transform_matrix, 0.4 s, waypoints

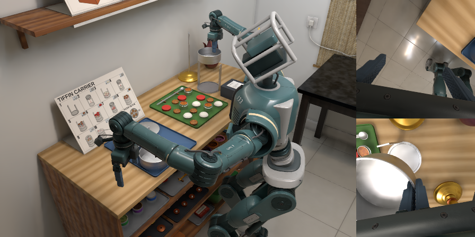R 382 -667 238, -1 1 -100, -24 -97 -1, 3. L 443 451 242, 1 1 -100, 0 -100 -1, 110. Base. Camera -2 1194 1050, 26 -78 -57, -95 -30 -3
right matrix: 0.971 -0.239 -0.005 0.382 -0.239 -0.971 0.011 -0.667 -0.008 -0.010 -1.000 0.238; gripper: 0.003
left matrix: 1.000 0.000 0.007 0.443 0.000 -1.000 0.006 0.451 0.007 -0.006 -1.000 0.242; gripper: 0.110
base: 0.000 0.000 0.000

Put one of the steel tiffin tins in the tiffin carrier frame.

right matrix: 0.971 -0.238 -0.004 0.382 -0.238 -0.971 0.003 -0.684 -0.004 -0.002 -1.000 0.234; gripper: 0.000
left matrix: 1.000 0.000 0.007 0.442 0.000 -1.000 0.006 0.451 0.007 -0.006 -1.000 0.242
